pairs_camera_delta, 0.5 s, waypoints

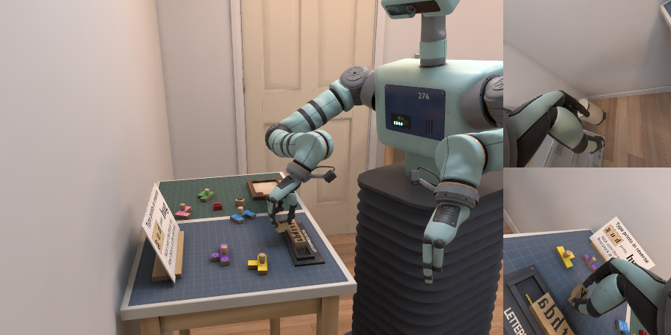R 73 134 958, 4 95 31, -94 14 -31, 13, tips 14 21 104, 13 55 106, 5 38 53. L 302 172 649, 4 95 31, 58 -27 76, 26, tips 12 -13 104, 12 -66 105, 5 -36 62. Base. Camera 497, -4 -95 -31

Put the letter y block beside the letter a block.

R: position x=+47 y=+23 z=-38 rotation rx=+0.3 ry=+11.6 rz=+4.3 grip=-13 thumb thumb_x=+1 thumb_y=+13 thumb_z=-3 index index_x=+2 index_y=-14 index_z=-4 middle middle_x=+0 middle_y=+0 middle_z=+1 | L: position x=+0 y=+0 z=+0 thumb thumb_x=+0 thumb_y=+0 thumb_z=+0 index index_x=+0 index_y=+0 index_z=+0 middle middle_x=+0 middle_y=+0 middle_z=+0 | base forward=+0 left=+0 turn_left=+0.0
